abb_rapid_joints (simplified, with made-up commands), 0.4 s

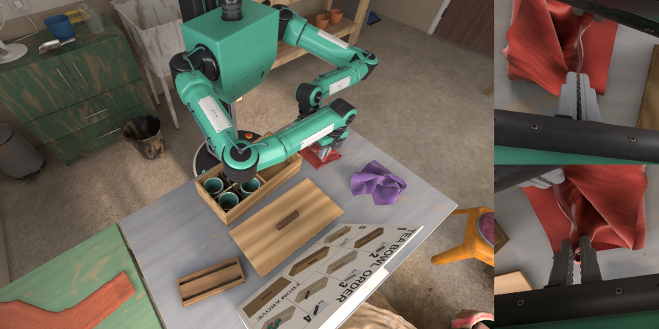R joints 81 21 -86 98 -98 96 96, 550 -34 41, -3 -7 -100, 33 94 -7, 9. L joints 74 19 -83 118 62 -96 84, 472 -19 40, 24 -7 -97, -19 -98 3, 2. Torso joints 498. Base. Camera 773 -667 800, -43 42 -80, 73 69 -3
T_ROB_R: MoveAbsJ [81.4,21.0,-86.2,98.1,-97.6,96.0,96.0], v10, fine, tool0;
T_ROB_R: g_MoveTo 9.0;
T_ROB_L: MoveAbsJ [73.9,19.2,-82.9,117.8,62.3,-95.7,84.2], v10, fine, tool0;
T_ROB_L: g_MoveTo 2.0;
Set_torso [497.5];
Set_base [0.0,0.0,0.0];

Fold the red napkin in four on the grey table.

T_ROB_R: MoveAbsJ [80.1,23.0,-87.0,100.3,-98.8,94.9,96.3], v60, fine, tool0;
T_ROB_R: g_MoveTo 4.2;
T_ROB_L: MoveAbsJ [72.5,16.8,-84.3,116.6,60.2,-95.2,85.6], v80, fine, tool0;
T_ROB_L: g_MoveTo 0.1;
Set_base [0.0,0.1,0.0];
